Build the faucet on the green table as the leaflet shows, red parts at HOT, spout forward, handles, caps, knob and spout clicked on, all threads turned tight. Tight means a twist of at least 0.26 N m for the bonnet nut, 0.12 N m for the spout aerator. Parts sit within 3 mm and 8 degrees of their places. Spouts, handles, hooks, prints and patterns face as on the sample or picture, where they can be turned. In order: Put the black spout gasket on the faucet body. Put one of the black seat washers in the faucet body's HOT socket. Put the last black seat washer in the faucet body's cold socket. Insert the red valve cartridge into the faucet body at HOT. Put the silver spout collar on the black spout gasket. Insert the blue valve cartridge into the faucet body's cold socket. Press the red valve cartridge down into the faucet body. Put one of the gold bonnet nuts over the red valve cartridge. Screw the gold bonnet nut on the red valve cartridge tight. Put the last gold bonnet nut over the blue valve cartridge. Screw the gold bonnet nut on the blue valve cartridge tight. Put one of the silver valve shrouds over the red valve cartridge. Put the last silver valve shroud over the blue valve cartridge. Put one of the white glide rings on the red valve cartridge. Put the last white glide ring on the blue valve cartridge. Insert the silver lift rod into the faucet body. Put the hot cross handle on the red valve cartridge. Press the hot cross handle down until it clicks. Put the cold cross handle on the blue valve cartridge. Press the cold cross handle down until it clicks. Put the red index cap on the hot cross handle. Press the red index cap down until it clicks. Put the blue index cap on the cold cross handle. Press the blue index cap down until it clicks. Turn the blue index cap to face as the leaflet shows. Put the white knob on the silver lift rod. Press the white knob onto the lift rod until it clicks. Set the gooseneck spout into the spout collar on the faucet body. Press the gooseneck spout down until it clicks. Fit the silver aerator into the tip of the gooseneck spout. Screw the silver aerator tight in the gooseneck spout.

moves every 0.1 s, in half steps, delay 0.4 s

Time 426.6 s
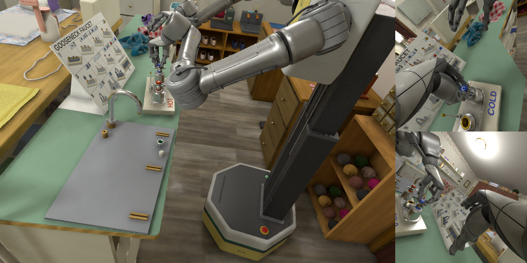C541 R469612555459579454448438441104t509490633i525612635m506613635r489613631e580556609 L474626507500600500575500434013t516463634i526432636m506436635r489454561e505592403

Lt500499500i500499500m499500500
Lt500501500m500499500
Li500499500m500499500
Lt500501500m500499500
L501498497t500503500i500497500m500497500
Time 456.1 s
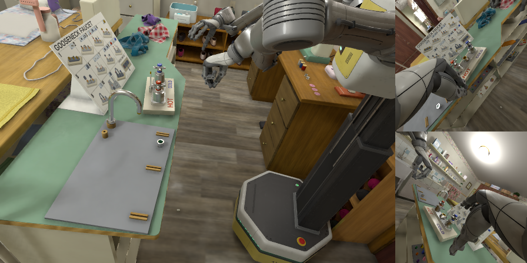C541 R521611541459579454448438441104t509490633i525612635m506613635r489613631e629556596 L532615453500600500592500460000t518456634i526445635m507446635r489456565e546526362

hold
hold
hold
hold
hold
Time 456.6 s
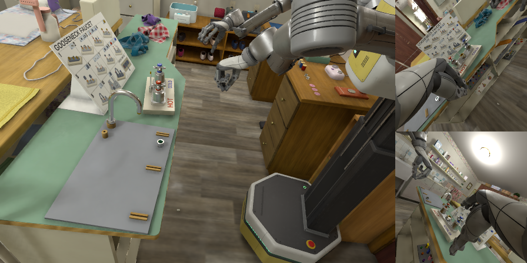C541 R529612539459579454448438441104t509490633i525612635m506613635r489613631e640556592 L541615450500600500592500460000t518456634i526445635m507446635r489456565e558527359

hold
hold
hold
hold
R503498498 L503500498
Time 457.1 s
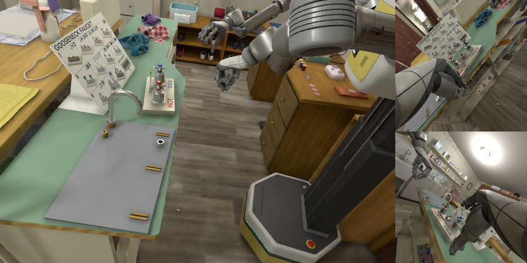C541 R530612539459579454448438441104t509490633i525612635m506613635r489613631e641555593 L541615450500600500592500460000t518456634i526445635m507446635r489456565e558526359

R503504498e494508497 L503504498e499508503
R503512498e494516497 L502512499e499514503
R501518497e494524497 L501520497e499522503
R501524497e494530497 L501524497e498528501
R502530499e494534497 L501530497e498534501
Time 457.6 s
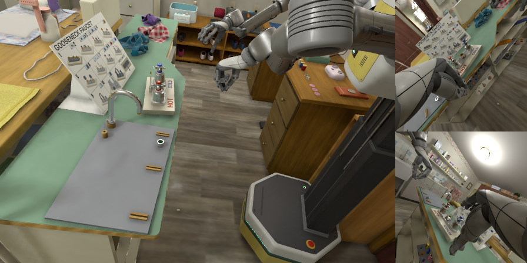C541 R529612539459579454448438441104t509490633i525612635m506613635r489613631e640556593 L541615450500600500592500460000t518456634i526445635m507446635r489456565e558527359

R502536499e494540497 L502538499e499540503
R503544498e494546497 L503544498e499546503
R502548496e494550497 L502548499e499550503
R501546497e494550497 L502548499e499550503
R502546499e494550497 L502546499e499550503
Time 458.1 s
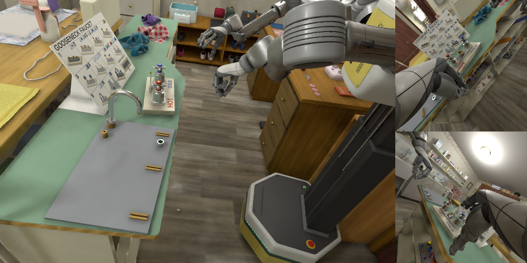C541 R529619539459579454448438441104t509490633i525612635m506613635r489613631e640562592 L541622450500600500592500460000t518456634i526445635m507446635r489456565e558533359

R503544498e494548497 L503544498e498548501
R503538498e494544497 L503538498e499542503
R501536497e494542497 L502536499e499540503
R502538499e494544497 L501538497e499542503
R502538499e494542497 L501538497e499540503
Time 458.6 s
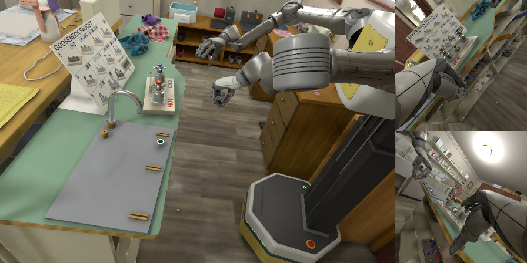C541 R529633539459579454448438441104t509490633i525612635m506613635r489613631e640575592 L541636450500600500592500460000t518456634i526445635m507446635r489456565e558546359

R501538497e494542497 L502540499e499540503
R502542496e494544497 L502542499e499546503
R503540498e495544499 L502540499e498544501
R502540499e494544497 L501540497e498544501
R502536499e494540497 L502536499e499540503
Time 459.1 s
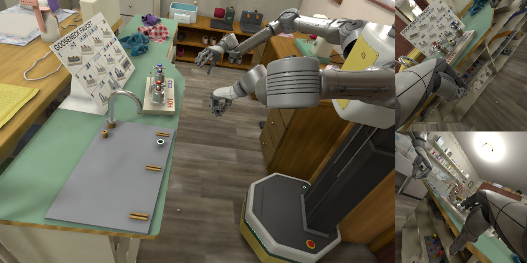C541 R529644539459579454448438441104t509490633i525612635m506613635r489613631e640586592 L541647450500600500592500460000t518456634i526445635m507446635r489456565e558557359

R501538497e494542497 L502540499e499542503
R502538499e495546499 L503540498e499542503
R502540499e496548498 L501542497e500544500
R502544499e495548496 L501544497e498548501
R502536496e494538497 L502536499e499540503
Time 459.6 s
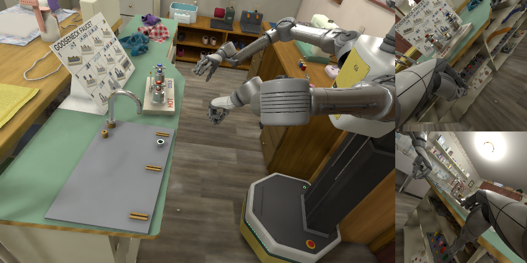C541 R529655539459579454448438441104t509490633i525612635m506613635r489613631e640597592 L541658450500600500592500460000t518456634i526445635m507446635r489456565e558568359

R502536496e495538499 L502536499e499538503
R502540499e495546499 L502542499e499544503
R502544499e495550496 L502544499e498548501
R502534499e495538499 L502534499e500538500
R502536499e494540497 L502538499e499540503
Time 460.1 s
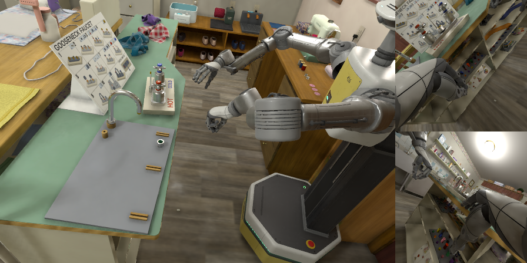C541 R529666539459579454448438441104t509490633i525612635m506613635r489613631e640608592 L541669450500600500592500460000t518456634i526445635m507446635r489456565e558580359

R502538499e494544497 L503540498e499542503
R501536497e495542499 L501538497e500540500
R501540497e495544499 L501540497e500544500
R502544499e495548496 L502544499e499548503
R502538499e496544498 L502540499e499542503
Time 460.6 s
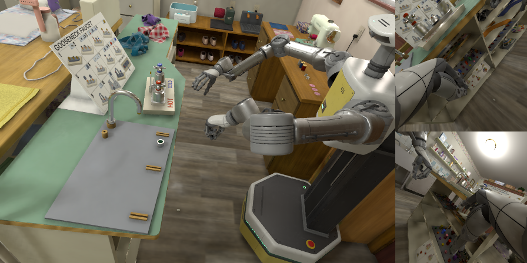C541 R530678539459579454448438441104t509490633i525612635m506613635r489613631e640619592 L541681450500600500592500460000t518456634i526445635m507446635r489456565e558591359

R502538499e496542498 L502538499e499542503
R502538499e495542499 L502538499e500542500
R502540499e495544499 L502540499e499544503
R501542497e496548498 L501544497e499546503
R501540497e496546498 L501542497e498544501
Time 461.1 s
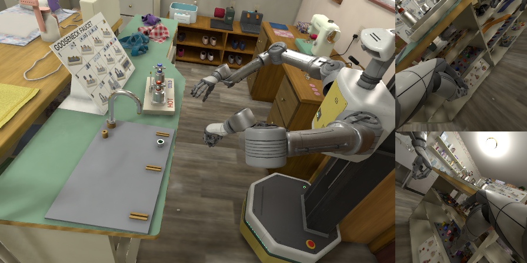C541 R529689539459579454448438441104t509490633i525612635m506613635r489613631e640631592 L541692450500600500592500460000t518456634i526445635m507446635r489456565e558602359

R502536499e496540498 L502536499e498540501
R502534499e495538499 L502534499e499538503
R502534499e495538499 L502534499e501536502
R502530499e497538499 L500530500e501534502
R502520499e497530499 L500522500e500528500
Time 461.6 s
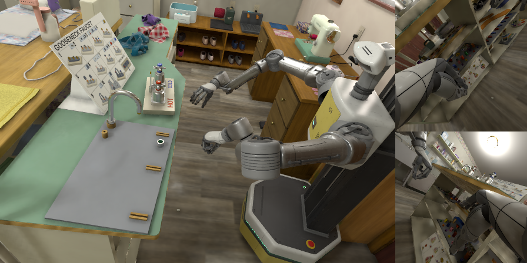C541 R529700539459579454448438441104t509490633i525612635m506613635r489613631e640643592 L541704450500600500592500460000t518456634i526445635m507446635r489456565e558614359

R502514499e496520498 L502516499e500520500
R501508497 L501510497
L501504497
hold
hold
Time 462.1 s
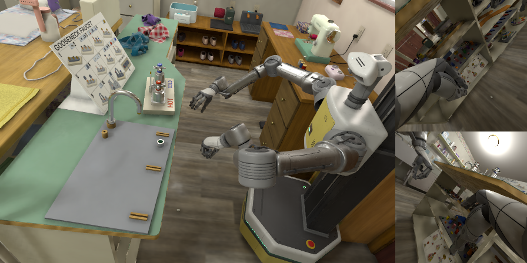C541 R530709539459579454448438441104t509490633i525612635m506613635r489613631e640653593 L541712450500600500592500460000t518456634i526445635m507446635r489456565e558623359

R502500499
R502502499e496508498 L502504499e499506503
R502508499e496514498 L502510499e499512503
R502516499e496520498 L502516499e499520503
R502522499e496526498 L502522499e499526503
R502528499e495532499 L502528499e499532503
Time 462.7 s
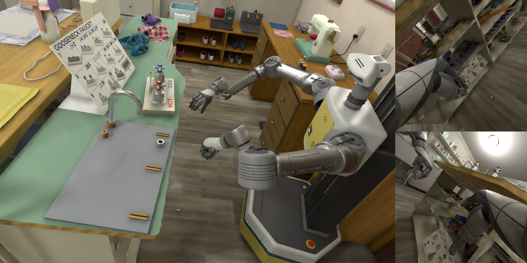C541 R529709539459579454448438441104t509490633i525612635m506613635r489613631e640653592 L541712450500600500592500460000t518456634i526445635m507446635r489456565e558624359

R502534499e495538499 L500536500e499538503
R502540499e496544498 L500542500e498544501
R501544497e495546496 L502546499e498548501
R501546497e494546497 L502546499e498548501
R502546499e495548496 L501546497e501548502
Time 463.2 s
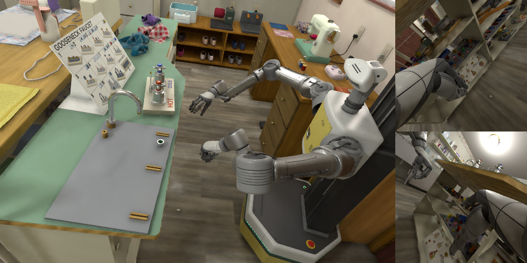C541 R530716539459579454448438441104t509490633i525612635m506613635r489613631e640658592 L541719450500600500592500460000t518456634i526445635m507446635r489456565e558629359

R500544500e496548498 L502544499e498546501
R502540499e496546498 L502540499e498544501
R502536499e496540498 L502536499e498540501
R502532499e496536498 L502532499e498536501
R502530499e495534499 L502530499e499534503
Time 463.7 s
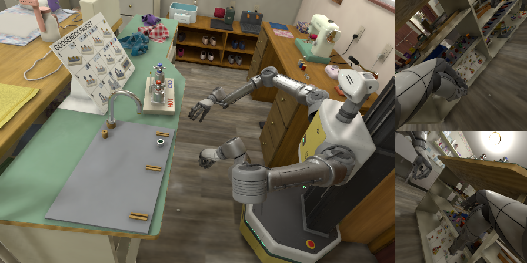C541 R529730539459579454448438441104t509490633i525612635m506613635r489613631e640673592 L541733450500600500592500460000t518456634i526445635m507446635r489456565e558644359

R502532499e495536499 L500532500e501534502
R502540499e496544498 L500540500e500544500
R499540498e496546498 L502542499e498544501
R499536498e496542498 L501538497e500540500
R502536499e496540498 L502536499e500540500
